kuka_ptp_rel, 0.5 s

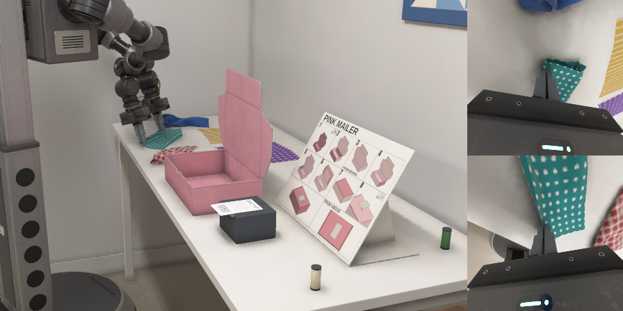R joints 67 -18 -119 69 -77 -21 151, 407 25 805, 14 -23 -96, 52 -81 27, 2. L joints 70 19 -112 72 -42 -8 -5, 567 129 804, 14 -23 -96, 53 -80 27, 2. Torso joints 856. Base. Camera -785 -1880 1412, 63 72 -29, 75 -66 1

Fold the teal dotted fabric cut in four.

R: PTP_REL {A1 -0.14, A2 -0.29, A3 -0.10, A4 -0.29, A5 -0.12, A6 -0.07, A7 0.08}
R: GRIP(41.7)
L: PTP_REL {A1 -0.04, A2 0.12, A3 0.00, A4 0.03, A5 0.03, A6 0.03, A7 -0.06}
L: GRIP(41.7)
